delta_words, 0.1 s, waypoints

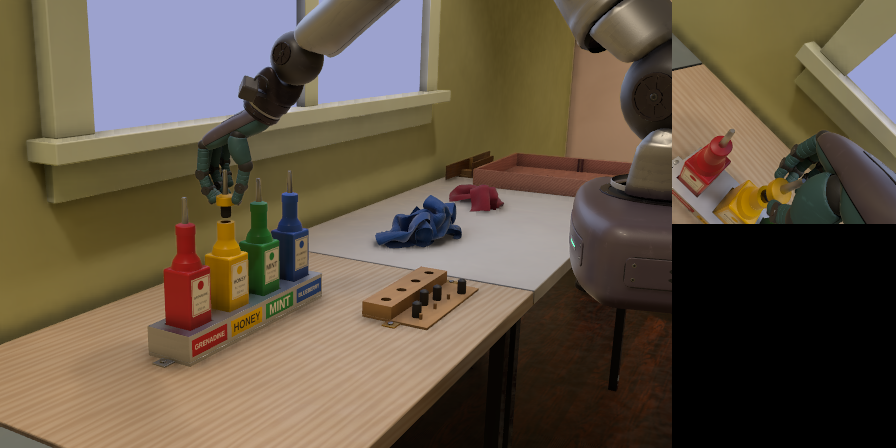R -167 235 1141, 0 100 0, -94 0 35, 22, tips 15 28 124, 21 65 126, 4 65 125, -12 59 121, -28 61 109. Base. Camera 458, 0 24 97, 100 -1 0

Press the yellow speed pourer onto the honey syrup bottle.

R left 1 down 5 tipaway 0 close 15t501511497i499493498m500497499r500500500l501500500 B499499500
